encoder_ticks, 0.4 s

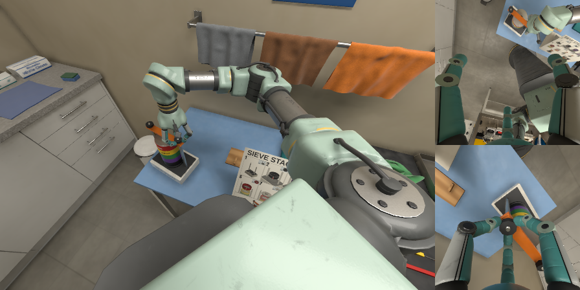R joints 81 29 -82 99 -136 116 160, 502 -120 1064, 0 1 -100, 64 77 0, 26, tips 0 -21 146, 19 10 146, -17 11 146. L joints 146 -3 -133 33 -98 162 -133, 478 69 1532, 0 0 -100, 0 -100 0, 142, tips 0 82 147, 71 -41 147, -71 -41 147. Torso joints 503. Base. Head -32 52. Camera 91 -41 1531, 52 -33 -79, -53 -85 0
2973,2380,1118,3176,506,3371,3866,26,0,-21,146,19,10,146,-17,11,146,3707,2013,533,2422,930,3894,536,142,0,82,147,71,-41,147,-71,-41,147,503,0,0,2048,1684,2640

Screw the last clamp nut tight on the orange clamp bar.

2964,2380,1132,3177,493,3384,3938,26,0,-22,146,20,10,146,-19,12,146,3706,2013,533,2421,930,3894,536,142,0,82,147,71,-41,147,-71,-41,147,503,0,0,2048,1684,2639
